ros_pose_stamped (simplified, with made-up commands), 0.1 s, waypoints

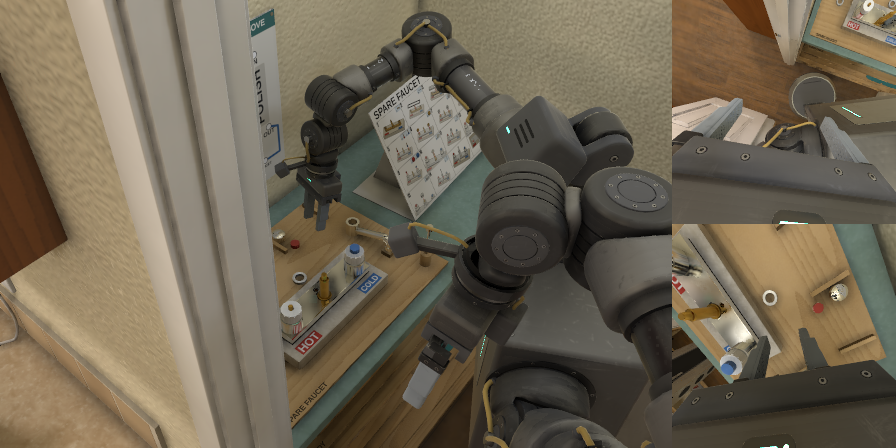R 491 -354 142, 8 18 -98, 70 -71 -7, 41. L 196 243 554, 21 2 -98, -36 -93 -10, 110. Base. Camera 217 658 1129, 16 -70 -69, -98 -21 0
right_pose: {position: {x: 0.4913, y: -0.3543, z: 0.1418}, orientation: {x: -0.923, y: -0.373, z: -0.071, w: 0.067}}
right_gripper: {position: 0.0411}
left_pose: {position: {x: 0.1962, y: 0.2433, z: 0.5537}, orientation: {x: -0.977, y: 0.186, z: -0.101, w: 0.030}}
left_gripper: {position: 0.1100}
base: {forward: 0.0000, left: 0.0000, turn_left: 0.000}

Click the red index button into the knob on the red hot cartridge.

right_pose: {position: {x: 0.5415, y: -0.3824, z: 0.0942}, orientation: {x: -0.967, y: -0.253, z: -0.015, w: 0.021}}
left_pose: {position: {x: 0.1952, y: 0.2436, z: 0.5536}, orientation: {x: -0.977, y: 0.186, z: -0.099, w: 0.030}}
